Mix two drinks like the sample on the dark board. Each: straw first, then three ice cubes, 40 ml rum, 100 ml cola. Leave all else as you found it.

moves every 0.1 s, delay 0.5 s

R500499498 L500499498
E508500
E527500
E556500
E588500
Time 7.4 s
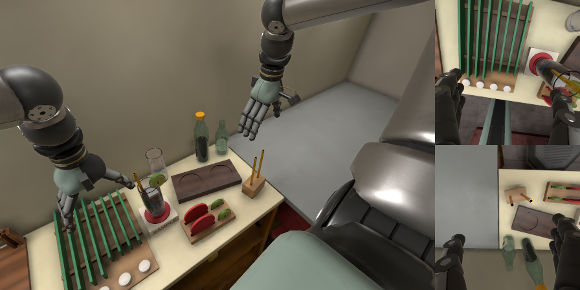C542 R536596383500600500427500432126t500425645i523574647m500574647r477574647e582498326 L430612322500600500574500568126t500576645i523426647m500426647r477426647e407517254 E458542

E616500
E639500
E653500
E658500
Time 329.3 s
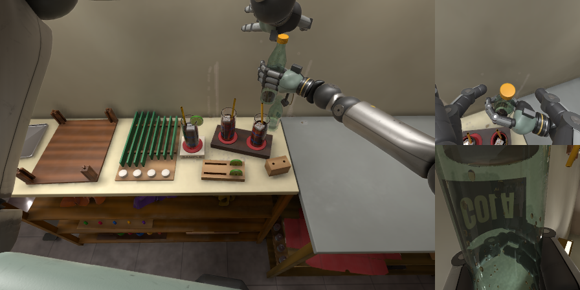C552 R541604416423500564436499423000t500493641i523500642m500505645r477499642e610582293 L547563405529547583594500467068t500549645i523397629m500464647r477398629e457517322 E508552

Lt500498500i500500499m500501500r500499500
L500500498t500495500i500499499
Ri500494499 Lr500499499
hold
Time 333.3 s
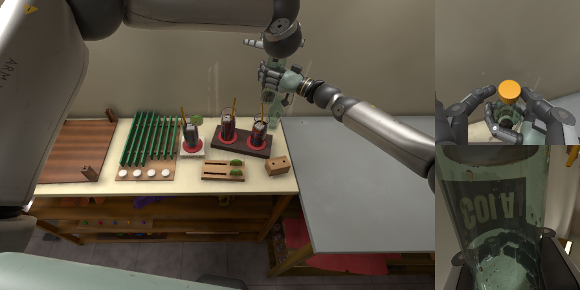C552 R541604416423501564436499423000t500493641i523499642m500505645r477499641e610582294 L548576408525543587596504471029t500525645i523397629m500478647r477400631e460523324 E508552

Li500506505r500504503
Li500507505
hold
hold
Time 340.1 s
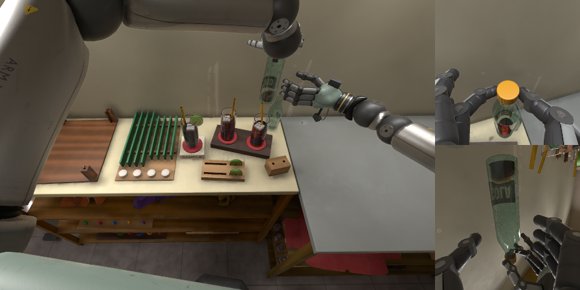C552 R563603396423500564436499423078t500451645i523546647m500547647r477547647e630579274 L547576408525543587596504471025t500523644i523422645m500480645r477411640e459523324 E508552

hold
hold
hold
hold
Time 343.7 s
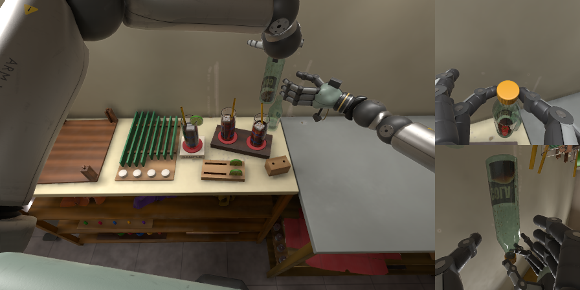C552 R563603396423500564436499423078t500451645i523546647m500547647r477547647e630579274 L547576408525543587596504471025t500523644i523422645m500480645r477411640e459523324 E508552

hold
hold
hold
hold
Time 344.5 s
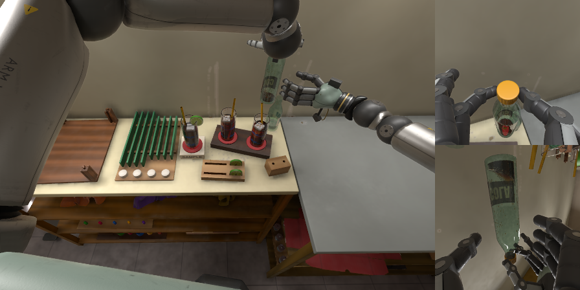C552 R563603396423500564436499423078t500451645i523546647m500547647r477547647e630579274 L547576408525543587596504471025t500523644i523422645m500480645r477411640e459523324 E508552

L490526512
L490531510
L492536507
L494541505
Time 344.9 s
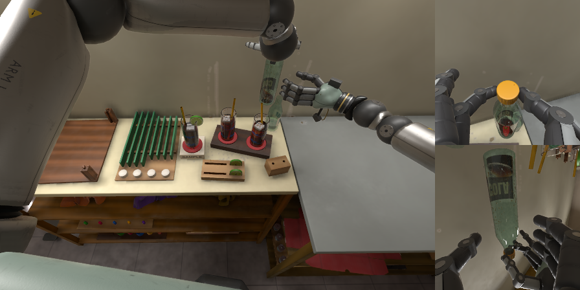C552 R563603396423500564436499423078t500451645i523546647m500547647r477547647e630579274 L546581411524542588596505472025t500523644i523422645m500480645r477411640e459526326 E508552

L496541503
L496538502
L497532500
L498529499
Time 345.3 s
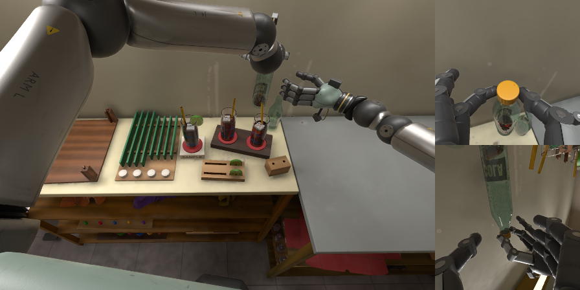C552 R563603396423500564436499423078t500451645i523546647m500547647r477547647e631579274 L542594417524542588596505472025t500523644i523422645m500480645r477411640e458534327 E508552

L498524498
L498520498
L498515498
L499510498
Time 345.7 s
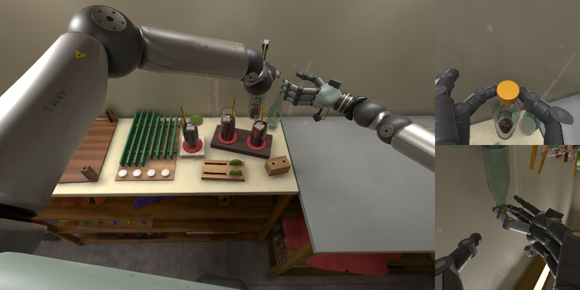C552 R563603396423500564436499423078t500451645i523546647m500547647r477547647e630579274 L540611419524542588596505472025t500523644i523422645m500480645r477411640e460543328 E508552

L499503499
hold
L498499498
hold
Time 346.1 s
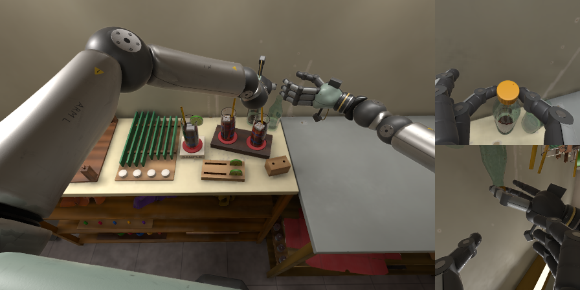C552 R563603396423500564436499423078t500451645i523546647m500547647r477547647e630579274 L540622419524542588596505472025t500523644i523422645m500480645r477411640e462549329 E508552

hold
hold
hold
hold
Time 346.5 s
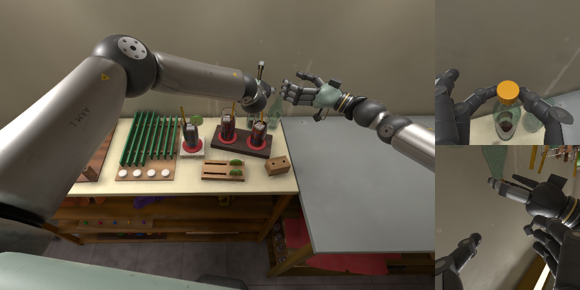C552 R563603396423500564436499423078t500451645i523546647m500547647r477547647e630579274 L540624419524542588596505472025t500523644i523422645m500480645r477411640e463550328 E508552

hold
hold
hold
Lt500472487m500539479
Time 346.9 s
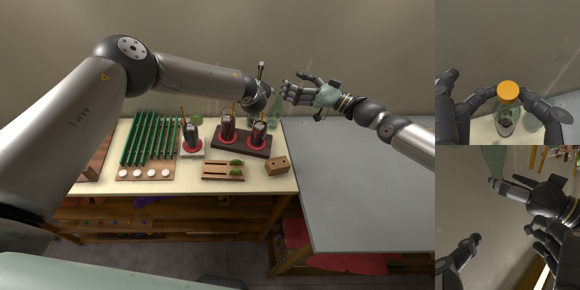C552 R563603396423500564436499423078t500451645i523546647m500547647r477547647e630579274 L540624419524542588596505472025t500523644i523422645m500480645r477411640e463550329 E508552

hold
hold
hold
hold
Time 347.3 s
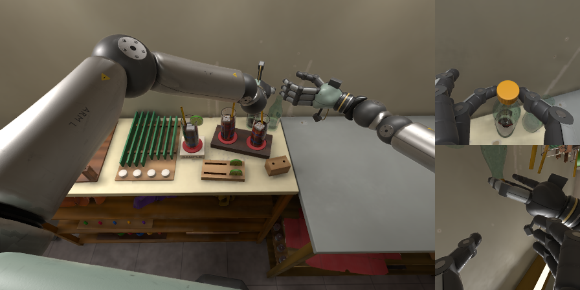C552 R563603396423500564436499423078t500451645i523546647m500547647r477547647e630579274 L540624419524542588596505472025t500523644i523422645m500480645r477411640e463550329 E508552

hold
hold
hold
hold
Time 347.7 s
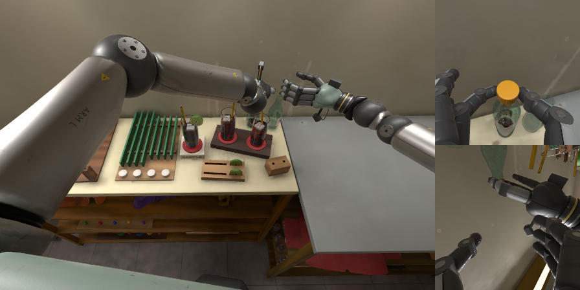C552 R563603396423500564436499423078t500451645i523546647m500547647r477547647e630579274 L540624419524542588596505472025t500523644i523422645m500480646r477411640e463550329 E508552

hold
hold
hold
hold
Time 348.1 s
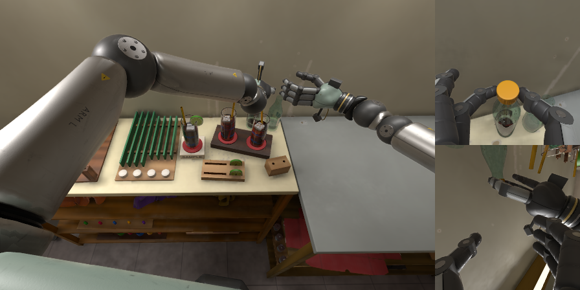C552 R563603396423500564436499423078t500451645i523546647m500547647r477547647e630579274 L540624419524542588596505472025t500523644i523422645m500480646r477411640e463550329 E508552

hold
hold
hold
hold
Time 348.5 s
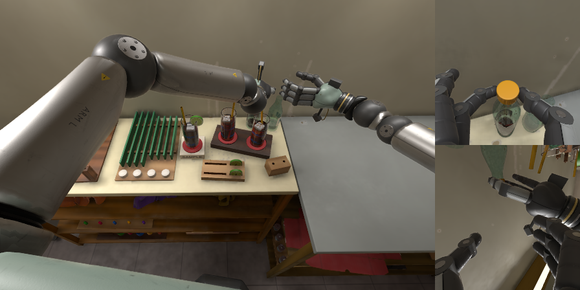C552 R563603396423500564436499423078t500451645i523546647m500547647r477547647e630579274 L540624419524542588596505472025t500523644i523422645m500480646r477411640e463550329 E508552

hold
hold
hold
hold
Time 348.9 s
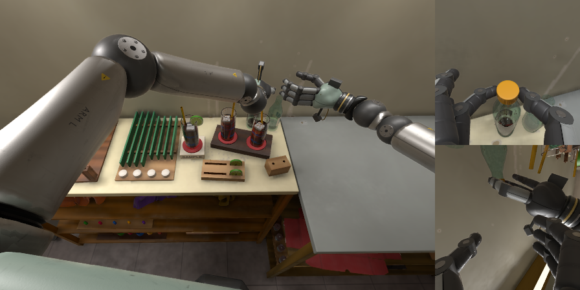C552 R563603396423500564436499423078t500451645i523546647m500547647r477547647e630579274 L540624419524542588596505472025t500523644i523422645m500480646r477411640e463550329 E508552

hold
hold
hold
hold
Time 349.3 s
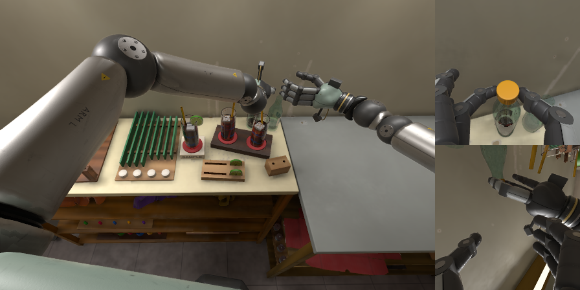C552 R563603396423500564436499423078t500451645i523546647m500547647r477547647e630579274 L540624419524542588596505472025t500523644i523422645m500480646r477411640e463550329 E508552

hold
hold
hold
hold
